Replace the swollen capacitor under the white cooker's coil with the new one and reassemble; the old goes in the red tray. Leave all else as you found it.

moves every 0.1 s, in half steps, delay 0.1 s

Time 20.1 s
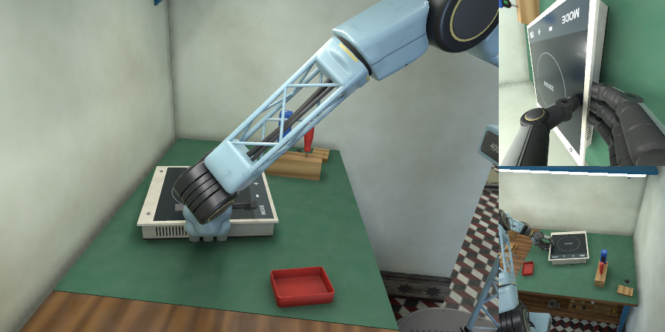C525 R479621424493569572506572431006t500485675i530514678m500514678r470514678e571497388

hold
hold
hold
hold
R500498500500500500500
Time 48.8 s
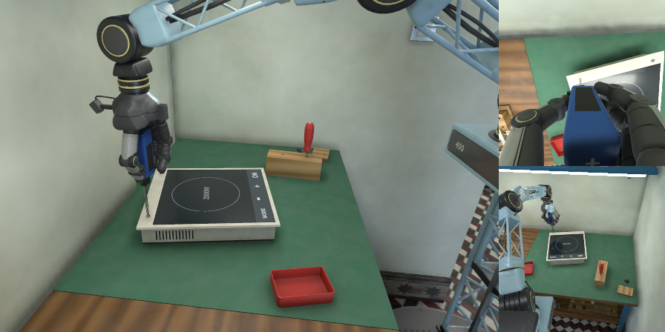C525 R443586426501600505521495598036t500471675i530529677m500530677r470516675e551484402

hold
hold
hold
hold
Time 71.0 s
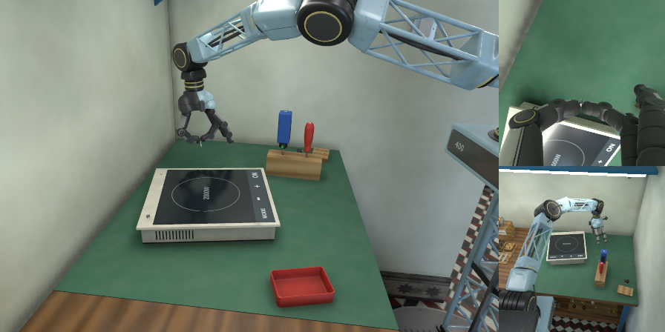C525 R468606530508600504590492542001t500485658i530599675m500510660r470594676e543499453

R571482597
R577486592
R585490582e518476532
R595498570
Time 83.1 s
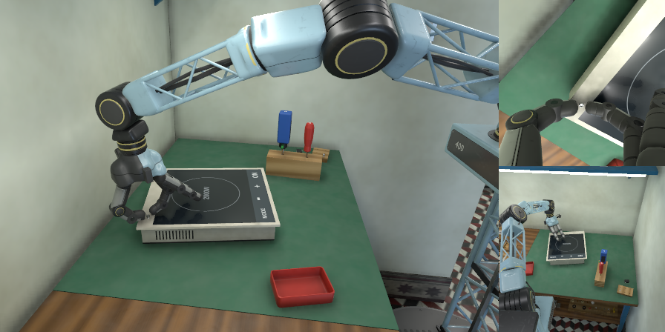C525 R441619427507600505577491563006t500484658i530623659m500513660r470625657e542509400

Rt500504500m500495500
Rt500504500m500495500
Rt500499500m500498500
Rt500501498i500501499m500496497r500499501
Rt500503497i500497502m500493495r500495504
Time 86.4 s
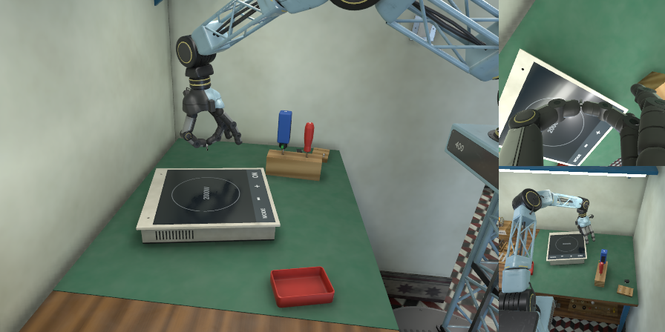C525 R474598505507600505583491555001t500485658i530594676m500510660r470594676e548482432

R547476611501504499500
R545478610501504499500
R545476610500504500500
R547476611500504500500
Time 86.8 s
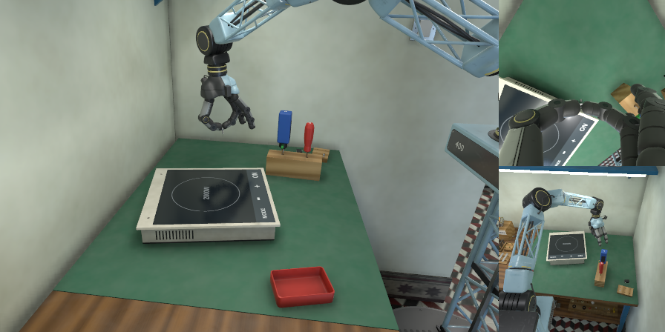C525 R483593527508600505584491553001t500485658i530594676m500510660r470594676e550480446

R547478611501504501500
R547478611501504501500
R549478612500504500500
R555484606500506500500e515512567
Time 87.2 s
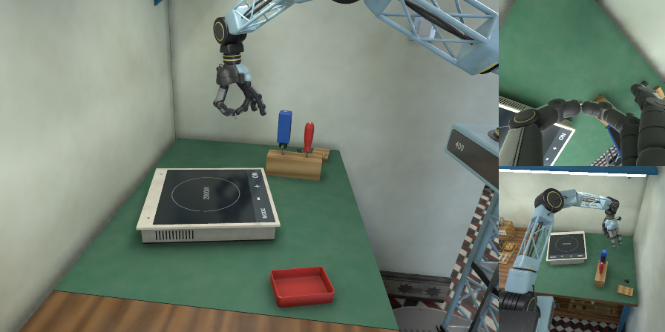C525 R495587554508600504586491550001t500485658i530594676m500510660r470594676e553481463

R567494598e515508559
R585510577501504501500
R599526553501506501500
R604542522501506499500
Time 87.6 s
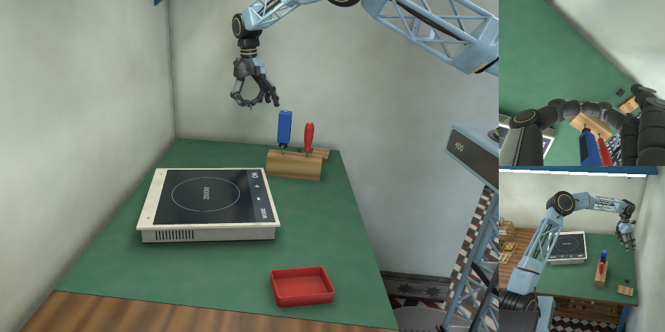C525 R513590572507600504588492547001t500485658i530594676m500510660r470594676e557480473

R606552498501504499500
R607558484500504500500
R606558480500504500500
R604562479
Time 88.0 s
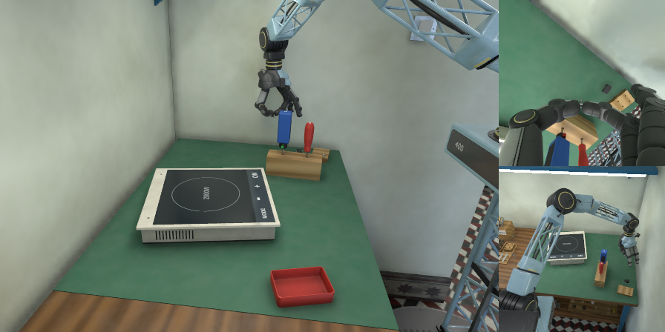C525 R533600571507600504589492544001t500485658i530594676m500510660r470594676e561474473

R604562479500504497500e510490505
R606560480500506497500e509494513
R602558481e513492521
R592554482500504500500e516494526
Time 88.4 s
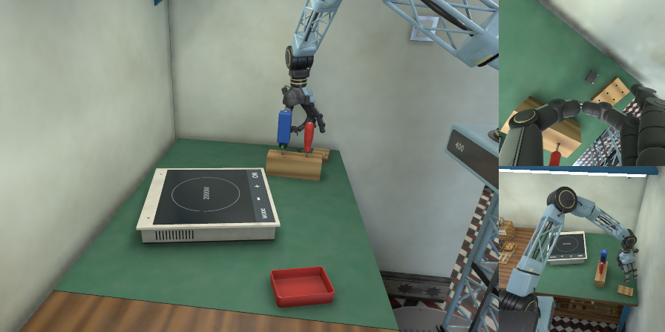C525 R559615566508600504591491541001t500485658i530594676m500510660r470594676e564471476

R577550484e514500528
R550542490e507508523
R527536494
R509520498
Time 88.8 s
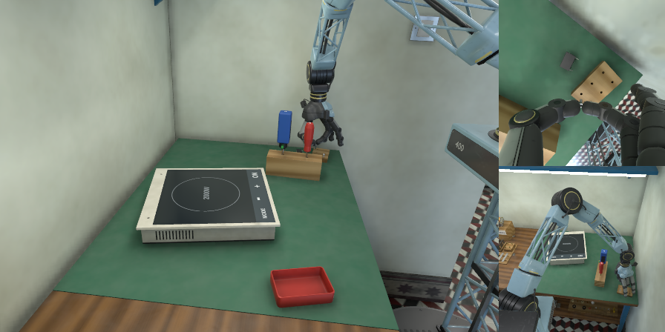C525 R571625564508600504591491540001t500485658i530594676m500510660r470594676e566472482

R503506500
hold
hold
R499500499
hold
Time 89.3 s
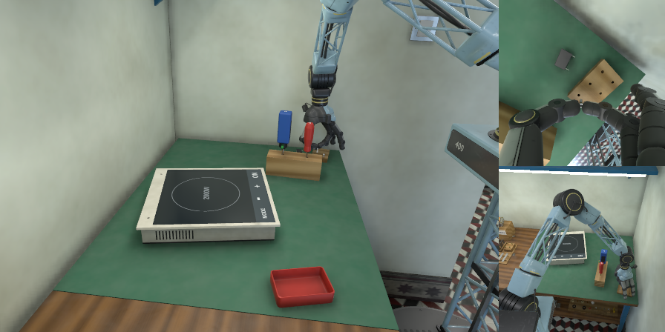C525 R571626564508600504591491540001t500485658i530594676m500510660r470594676e566473482

hold
R499502499
hold
hold
hold
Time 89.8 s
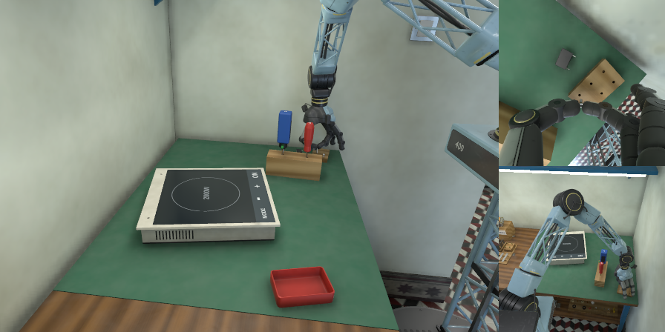C525 R571626563508600504591491540001t500485658i530594676m500510660r470594676e566473482

hold
R500502500499500501500
R499504501498502504500
R498506504497502506500
R497506506497500506500
R498506504
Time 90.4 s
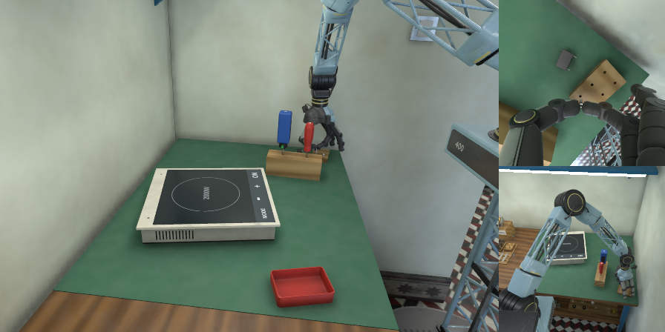C525 R571627564506600502592494539001t500485658i530594676m500510660r470594676e568473485

R499506501
R499506499
R500506500
R501506499
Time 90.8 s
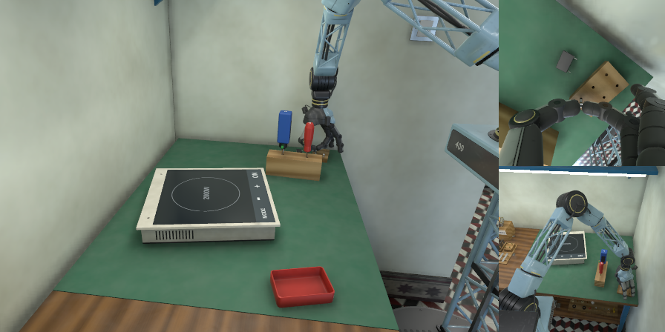C525 R570629564505600502592495539001t500485658i530594676m500510660r470594676e568473486

R501506499
R500506500
R501506501
hold
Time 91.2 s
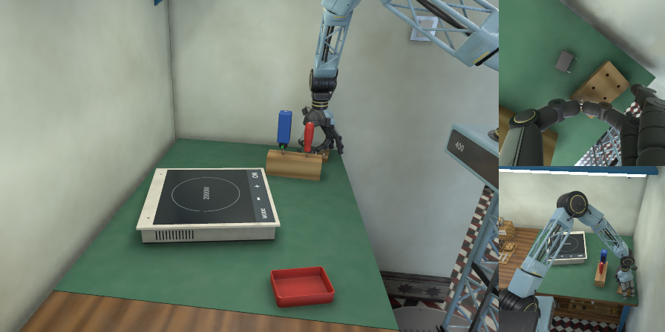C525 R570630564505600502592495539001t500485658i530594676m500510660r470594676e568474487

R503502500
Rm500491495
R500502500
hold
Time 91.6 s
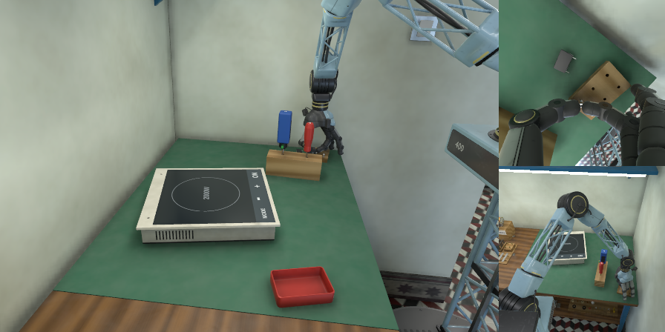C525 R571631564505600502592495539001t500486658i530594676m500510660r470594676e568475487

hold
hold
hold
R501498501
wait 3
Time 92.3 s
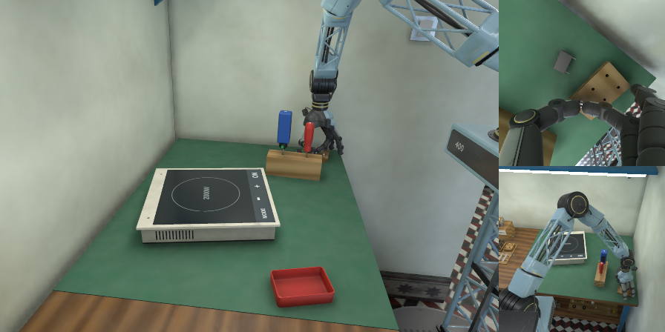C525 R571631564505600502592495539001t500486658i530594676m500510660r470594676e568474487

Rt500503498m500495498
Rt500500499m500499500
Rt500499500m500501500
hold
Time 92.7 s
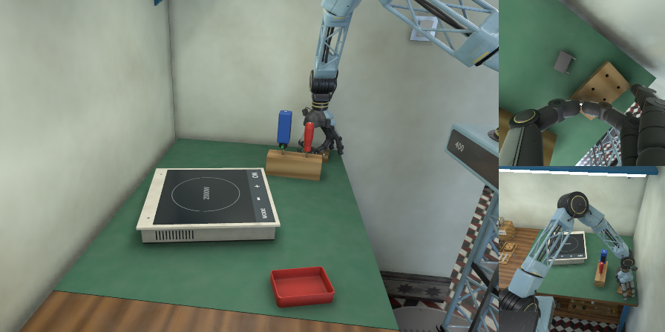C525 R571631564505600502592495539002t500485658i530594676m500510661r470594676e568474487

Rt500498500m500502500
Rt500496500i500511494m500505500r500511495
Rt500494500i500516491m500507500r500518490
Rt500496500i500517491r500520489
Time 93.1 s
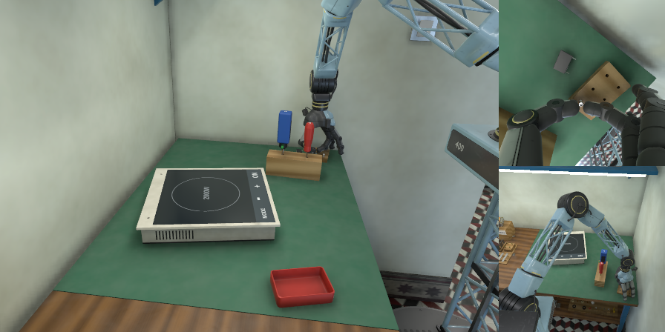C525 R571631564505600502592495539009t500482658i530603672m500514660r470603672e568474487

Rt500498500i500514491r500518488
Ri500512492r500512491
Ri500511491r500508493
Ri500509493r500505496
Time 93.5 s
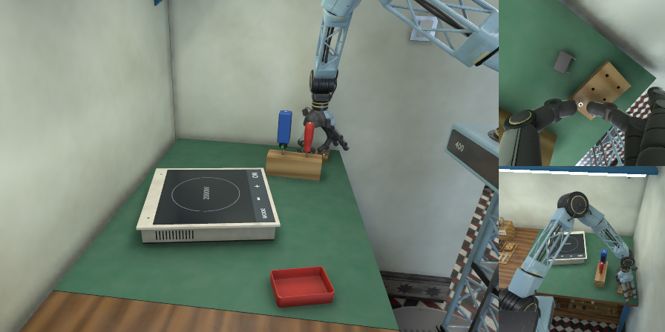C525 R571631564505600502592495539015t500480658i530619661m500518661r470621660e568474487

hold
Rr500501499
R500488500501500499500
R501468499503498494500r500500499
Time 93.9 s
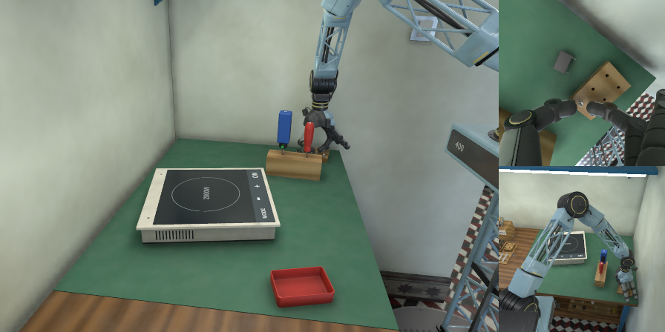C525 R571629565505600502592494540015t500480658i530625657m500518661r470621660e568474486

R510458491503492494500r500504496
R524462479500484500500r500505496
R532468476499480501500
R529476479499480501500
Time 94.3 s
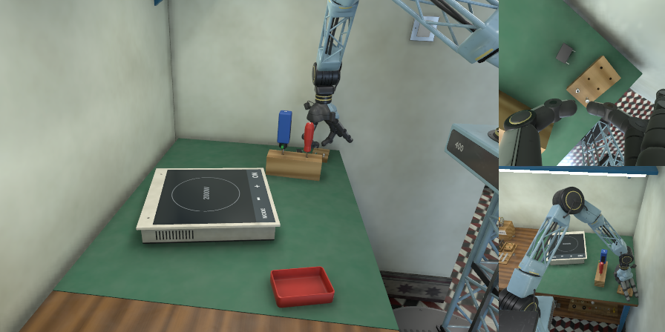C525 R575622561506600504587493548015t500480658i530625657m500518661r470624658e572466482

R519486483499486501500r500501499
R509494492499494501500
hold
hold
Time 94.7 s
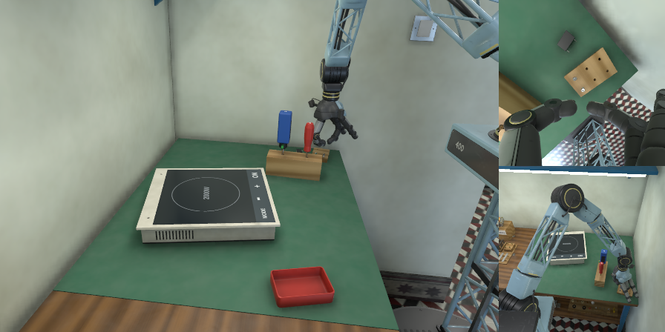C525 R578620559505600503584494554015t500480658i530625657m500518661r470625657e575462482

hold
Rt500497503i500498501m500503502r500498501
Rt500482514i500491508m500518513r500491508
Rt500459522i500479515m500544521r500479515
Rt500441517i500472518m500559516r500472518
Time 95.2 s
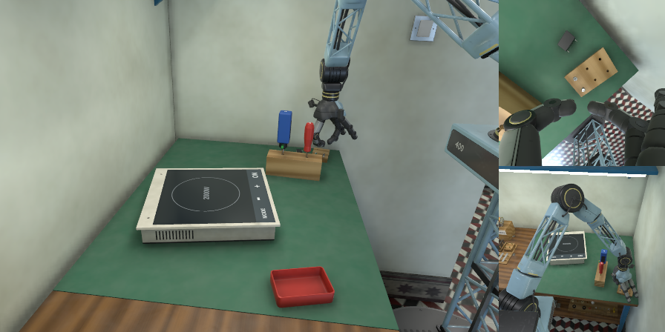C525 R578620559505600503584494554033t500471666i530620661m500528669r470620661e575462482

Rt500443505i500477513m500553504r500477513
Rt500465498
Rt500481495i500499499m500514496r500499499
Ri500498500r500498500
